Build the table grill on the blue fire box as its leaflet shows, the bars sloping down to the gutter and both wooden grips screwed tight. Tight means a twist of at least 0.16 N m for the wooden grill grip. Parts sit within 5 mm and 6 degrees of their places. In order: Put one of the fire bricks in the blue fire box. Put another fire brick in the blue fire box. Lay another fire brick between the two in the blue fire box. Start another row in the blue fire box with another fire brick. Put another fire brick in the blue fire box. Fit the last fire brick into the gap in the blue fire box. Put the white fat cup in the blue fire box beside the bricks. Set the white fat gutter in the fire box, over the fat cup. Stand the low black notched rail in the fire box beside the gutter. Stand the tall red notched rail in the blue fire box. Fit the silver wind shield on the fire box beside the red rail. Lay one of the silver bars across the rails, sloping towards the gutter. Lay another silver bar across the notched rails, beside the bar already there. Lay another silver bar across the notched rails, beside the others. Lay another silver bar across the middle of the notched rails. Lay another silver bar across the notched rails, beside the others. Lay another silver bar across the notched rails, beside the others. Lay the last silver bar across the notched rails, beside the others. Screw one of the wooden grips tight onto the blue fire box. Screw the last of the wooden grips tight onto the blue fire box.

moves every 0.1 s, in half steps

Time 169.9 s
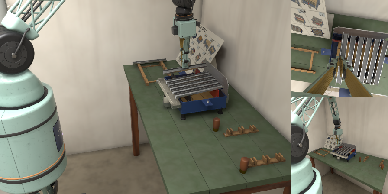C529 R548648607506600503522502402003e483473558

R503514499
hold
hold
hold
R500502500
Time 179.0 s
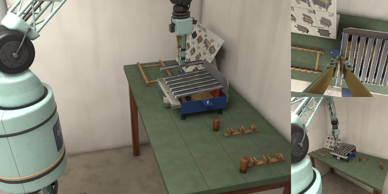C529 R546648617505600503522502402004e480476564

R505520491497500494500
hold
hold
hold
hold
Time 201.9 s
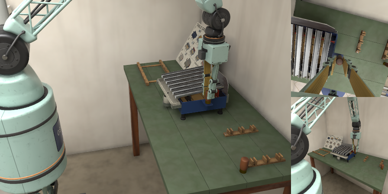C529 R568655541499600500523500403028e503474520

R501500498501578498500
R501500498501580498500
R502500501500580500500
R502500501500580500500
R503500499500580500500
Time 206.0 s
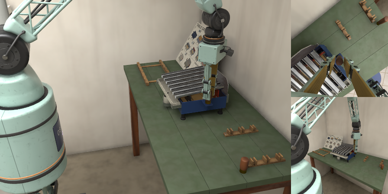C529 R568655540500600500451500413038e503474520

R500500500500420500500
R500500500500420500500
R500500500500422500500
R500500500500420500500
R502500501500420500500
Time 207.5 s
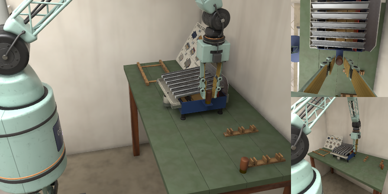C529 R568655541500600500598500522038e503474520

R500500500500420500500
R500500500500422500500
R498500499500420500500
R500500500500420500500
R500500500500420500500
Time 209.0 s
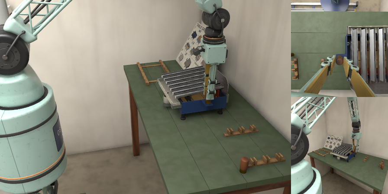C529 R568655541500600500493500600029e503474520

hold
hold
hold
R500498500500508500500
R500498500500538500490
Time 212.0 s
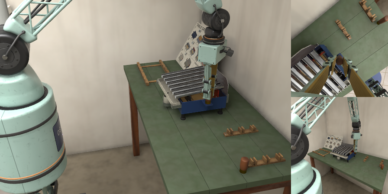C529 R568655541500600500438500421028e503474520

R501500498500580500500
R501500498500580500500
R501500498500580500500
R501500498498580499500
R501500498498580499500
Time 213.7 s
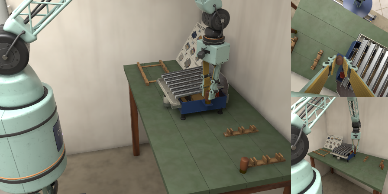C529 R568655541500600500448500585028e503474520

hold
hold
R500500500500500500510
hold
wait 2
R500500500500498500500
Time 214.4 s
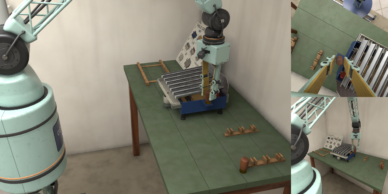C529 R568655541500600500448500585038e503474520

R500500500500476500500
R500500500500444500500
R500500500500424500500
R500500500500418500500
R500500500500418500500
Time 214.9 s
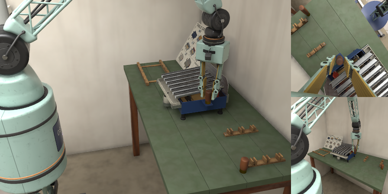C529 R568655541500600500412500548038e503474520

R500500500500420500500
R500500500500420500500
R500500500500418500500
R500500500500418500500
R500500500500418500500
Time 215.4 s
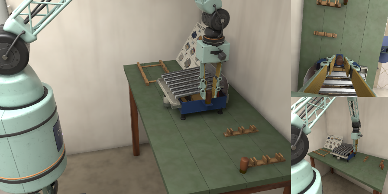C529 R568655541500600500404500473038e503474520

R500500500500420500500
R501500498500420500500
R501500498500418500500
R500500500500418500500
R500500500500420500500
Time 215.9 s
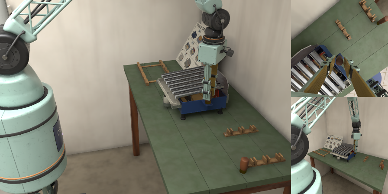C529 R568655540500600500451500413038e503474520

R500500500500420500500
R500500500500420500500
R500500500500418500500
R500500500500418500500
R500500500500420500500
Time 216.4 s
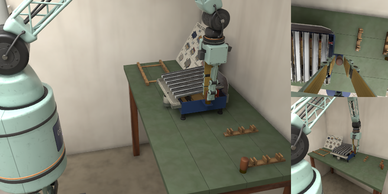C529 R568655540500600500526500403038e503474520

R500500500500418500500
R500500500500418500500
R500500500498428499500
R500500500498458499500
R500500500500486500500
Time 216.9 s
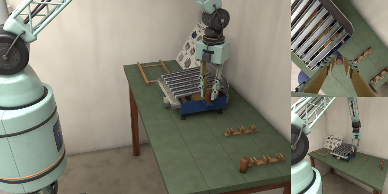C529 R568655541500600500579500439038e503474520

R500500500
hold
R500500500500502500482
R500500500
hold
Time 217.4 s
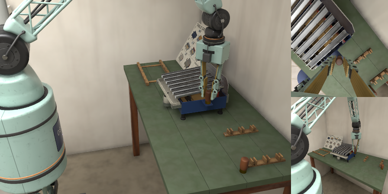C529 R568655541500600500580500440029e503474520

hold
hold
hold
R500498500500508500500
R500498500500538500500
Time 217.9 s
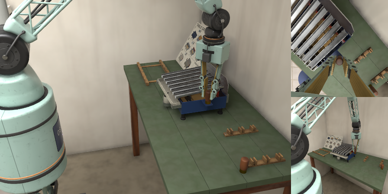C529 R568655541500600500576500435028e503474520

R500500500500566500500
R500500500500578500500
R500500500500582500500
R500500500500580500500
R500500500500580500500
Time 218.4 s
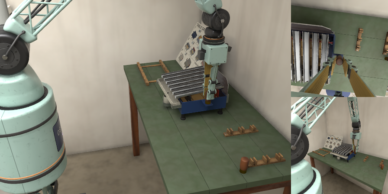C529 R568655541500600500511500401028e503474520

R500500500500582500500
R500500500500580500500
R500500500500580500500
R500500500500580500500
R500500500500582500500
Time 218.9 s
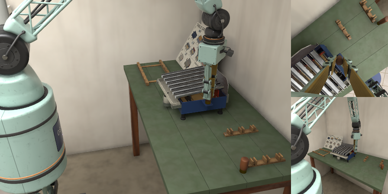C529 R568655541500600500439500421028e503474520

R500500500500582500500
R500500500500580500500
R500500500500580500500
R500500500500580500500
R500500500500580500500
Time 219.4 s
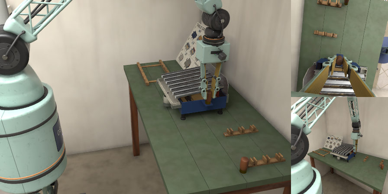C529 R568655541500600500401500486028e503474520

R500500500500580500500
R500500500500580500500
R500500500500580500500
R500500500500582500500
R500500500500582500500
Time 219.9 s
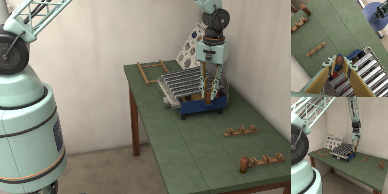C529 R568655541500600500419500559028e503474520

R500500500500580500500
R500500500500560500500
R500500500500530500500
hold
hold
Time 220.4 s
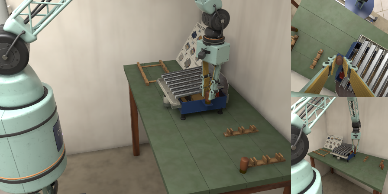C529 R568655541500600500444500583028e503474520

R500500500500500500514
hold
hold
hold
hold
hold
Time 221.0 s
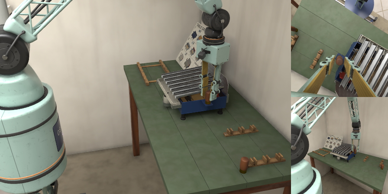C529 R568655541500600500444500583042e503474520

R500478500
R502456497
R504442481500494500500
R509448461500486500500
R517470431499476502500
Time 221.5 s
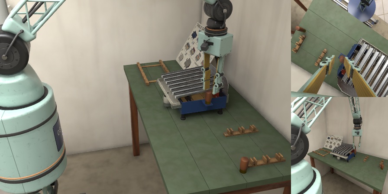C529 R569644535501600500438500579042e498467516

R522494406499468502500
R527514393499464502500
R524520391500464500500
R524524394500464500500
R524526394498466499500
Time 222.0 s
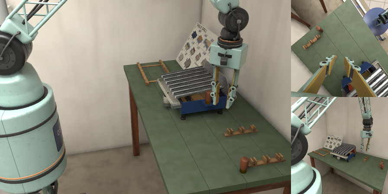C529 R576648506499600501416499554042e504469498

R523526396497466498500
R523524396497464498500
R526528395498464499500
R526530395498466499500
R523532396497466498500
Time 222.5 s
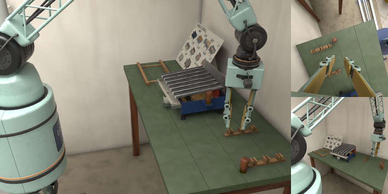C529 R582655478499600502403499523042e511476480

R523536400497466498500
R522540406497468498500
R520544417497472498500
R514546444497482498500
R507540472497492498500
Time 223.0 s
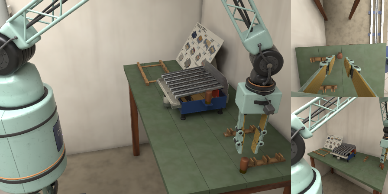C529 R587667457499600502400499498042e517487465

R502522492
hold
R499500502498500496500
hold
hold
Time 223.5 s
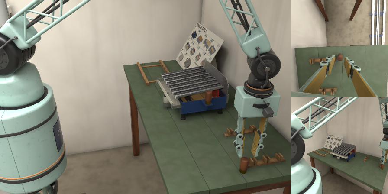C529 R587669456500600500400500498042e518488465

R499516502
R497530501
R498536499
R500528500500500500500
R500526500
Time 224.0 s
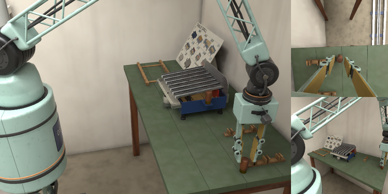C529 R587676456500600500400500498042e521493465

R500530500
R500528500
R500522500
R500514500
hold
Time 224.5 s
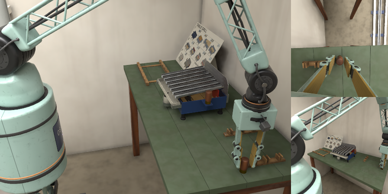C529 R587681456500600500400500498042e524498464

hold
hold
R500500500500500500478
hold
hold
hold
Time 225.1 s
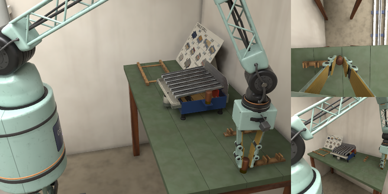C529 R587681456500600500400500498029e524498464

hold
hold
R499490502
R499470502500500500490
R499446502
R500426504500498500500
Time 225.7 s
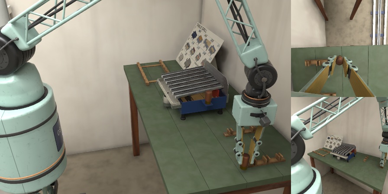C529 R587675457501600500400501498028e521493465

R499416509499496502500
R496412514501494503500
R495412525501492503500
R492410534501488503500
R488414549501484503500
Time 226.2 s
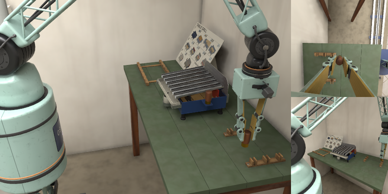C529 R586651462501600500400501491028e510476469

R486420564501478503500
R482432580501474503500
R479450592500468504500
R479470601500466504500
R478484605501464503500
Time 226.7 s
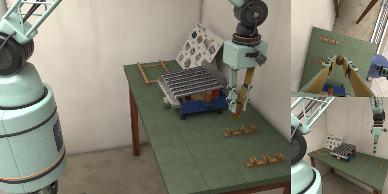C529 R581635484501600499406500465028e500464484

R476494609502462501500
R476500609503464502500
R475500608503464502500
R475498608503464502500
R476498609504462500500
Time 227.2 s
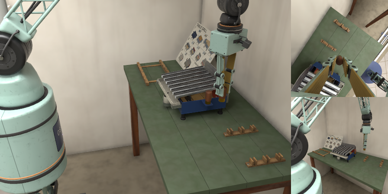C529 R574634513500600499424499435028e496462501

R476500609503462502500
R475500608502464501500
R476500609502464501500
R476500609504464500500
R477500607504464500500
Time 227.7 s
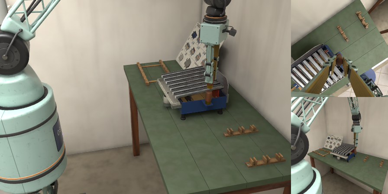C529 R567634543500600498451499413028e492462519

R476500606503464502500
R475500608502462501500
R476500609502462501500
R476500609504464500500
R477500607504464500500
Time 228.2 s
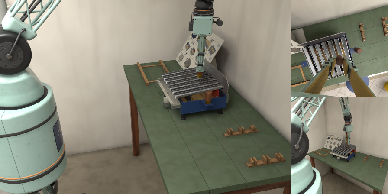C529 R561634572500600498484498401028e488465536

R476502606504464500500
R476498606502464501500
R476500606502464501500
R476504606503464499500
R476506609504464500500
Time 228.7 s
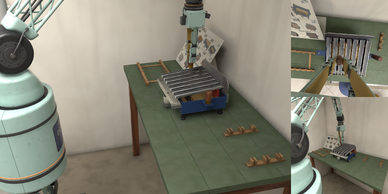C529 R554634601500600498519498402028e483470552

R476512609504464500500
R477522604503464499500
R479538592503468499500
R484554576503474499500
R491560552504482500500
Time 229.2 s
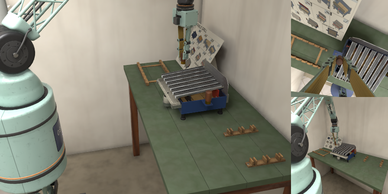C529 R548642627500600498548498412028e481481569

R495554525
R499534506505498499500
R501516498
hold
hold
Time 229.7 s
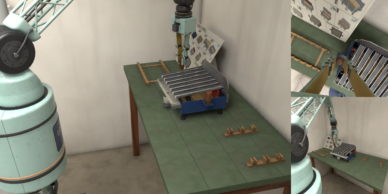C529 R547650631500600500552500414028e483486572

hold
R500502500
R500504500
R502508501
R502510501
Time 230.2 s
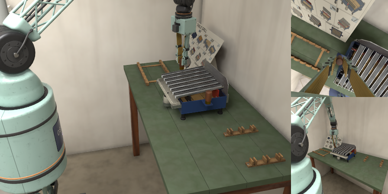C529 R548651631500600500551500414028e483487573

R500512500
R498512499
R500510500
R500510500
R500508500
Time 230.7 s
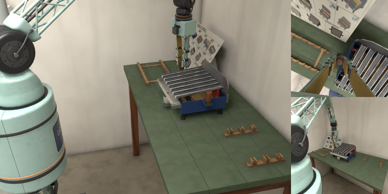C529 R548654631500600500551500414028e484488573

hold
hold
R500504500500534500500
R500504500500568500500
R500504500500582500500
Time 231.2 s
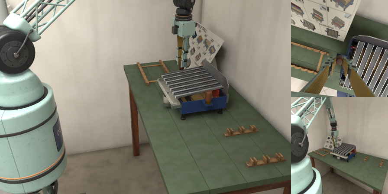C529 R548654631500600500529500404028e484488573

R500504500500582500500
R500504500500582500500
R500504500500582500500
R500504500500582500500
R500504500500582500500
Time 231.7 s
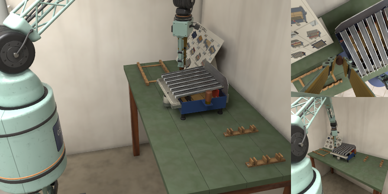C529 R548654631500600500454500411028e484488573

R500504500500582500500
R500504500500582500500
R500504500500582500500
R500504500500582500500
R500504500502582501500
